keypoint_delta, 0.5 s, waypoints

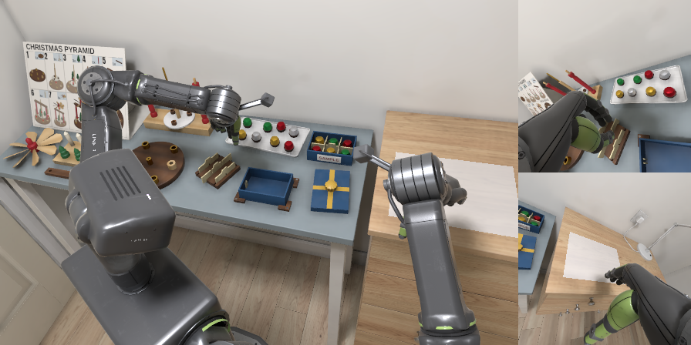R 238 620 453, 0 100 0, 72 0 70, 96, tips 15 -12 123, 21 106 124, 4 106 125, -13 107 122, -28 104 102. L -146 695 803, -1 100 4, 23 4 -97, 14, tips 15 -32 124, 24 -61 125, 7 -61 125, -10 -40 66, -21 -39 60. Base. Camera 848, -8 72 69, 99 11 0

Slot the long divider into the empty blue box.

R500500501500500499500499499 L431585520509501505467498490t500500500i500499500m500500500r500500500l500500500 B500500500
